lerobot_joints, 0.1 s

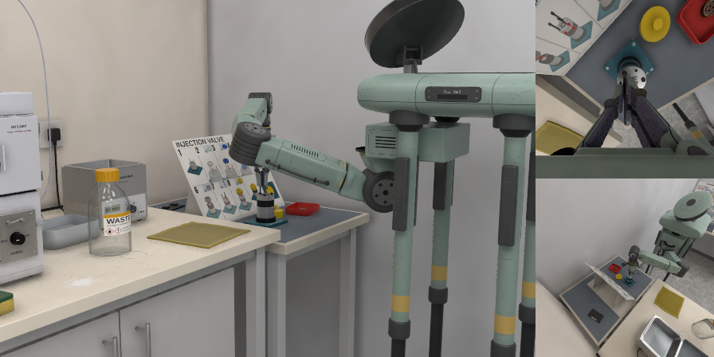R joints -39 108 74 100 68 105 -23, 677 -109 140, -3 3 -100, -68 -73 0, 3. Torso joints 609. Base. Camera -437 1523 477, 55 -82 -16, -83 -56 0
{"j1.pos": -39.1, "j2.pos": 107.8, "j3.pos": 73.6, "j4.pos": 99.8, "j5.pos": 68.1, "j6.pos": 104.7, "j7.pos": -22.8, "grip.pos": 2, "t1.pos": 608.9, "forward.pos": 0.0, "left.pos": 0.0, "turn_left.pos": 0.0}

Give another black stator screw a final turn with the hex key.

{"j1.pos": -39.2, "j2.pos": 107.5, "j3.pos": 73.4, "j4.pos": 100.0, "j5.pos": 69.7, "j6.pos": 105.0, "j7.pos": 5.5, "grip.pos": 0, "t1.pos": 610.3, "forward.pos": 0.1, "left.pos": 0.0, "turn_left.pos": 0.0}
